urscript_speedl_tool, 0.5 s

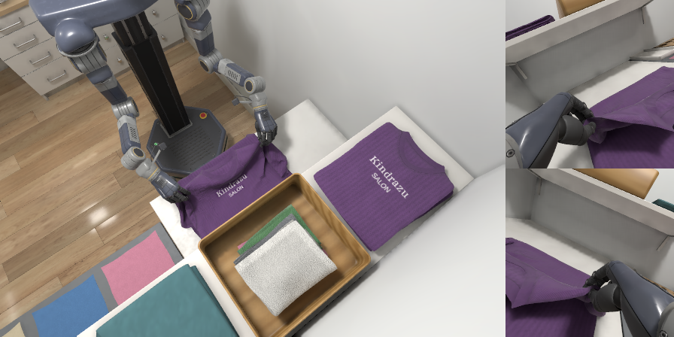R -272 1172 366, 44 89 -8, 60 -36 -72, 0, tips 13 56 117, 23 58 126, 3 60 127, -13 51 122, -28 52 109. L 33 1173 589, -7 90 -43, -49 35 80, 0, tips 17 -47 121, 21 -59 126, 4 -55 124, -12 -52 122, -28 -54 110. Base. Camera 1286, 0 93 37, 100 0 0

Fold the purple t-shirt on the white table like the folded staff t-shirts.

speedl(in_tool([-0.005, -0.103, 0.033, -0.03, -0.07, 0.00]), a=5) # right
rq_move(255) # right
set_thumb([0.000, 0.000, 0.000]) # right
set_index([0.000, 0.000, 0.000]) # right
set_middle([0.000, 0.000, 0.000]) # right
set_ring([0.000, 0.000, 0.000]) # right
set_little([0.000, 0.000, 0.000]) # right
speedl(in_tool([-0.002, 0.103, 0.036, 0.04, -0.07, 0.01]), a=5) # left
rq_move(255) # left
set_thumb([0.000, 0.000, 0.000]) # left
set_index([0.000, 0.000, 0.000]) # left
set_middle([0.000, 0.000, 0.000]) # left
set_ring([0.000, 0.000, 0.000]) # left
set_little([0.000, 0.000, 0.000]) # left
set_base([0.000, 0.000, 0.000])
